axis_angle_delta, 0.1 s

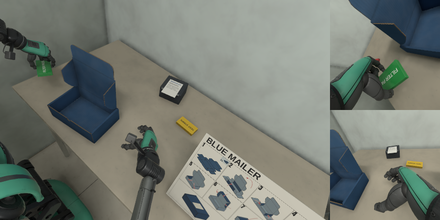R 476 -207 133, -8 74 -67, 99 11 1, 80, tips 15 -1 124, 21 94 125, 4 94 125, -13 95 122, -28 94 107. L 437 340 152, 1 23 -97, -92 37 8, 36, tips 14 -10 124, 15 -77 125, 6 -45 62, -10 -43 56, -22 -42 51. Base. Camera 209 -495 775, 54 35 -76, 66 -74 13

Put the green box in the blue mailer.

right position: 0.0 0.0 0.0; gripper: 8.0; thumb: 0.0 0.0 0.0; index: 0.0 0.0 0.0; middle: -0.1 -0.1 0.0; ring: 0.0 0.0 0.0; little: 0.0 0.2 0.0
left position: -1.6 -4.2 2.6; rotation: -0.22 -0.17 -0.96 7.3; gripper: 2.1; thumb: 0.1 -1.3 -0.1; index: 0.1 1.2 -0.2; middle: 0.0 0.0 0.0; ring: 0.0 0.0 0.0; little: 0.0 0.0 0.0
base: 0.0 0.0 0.0
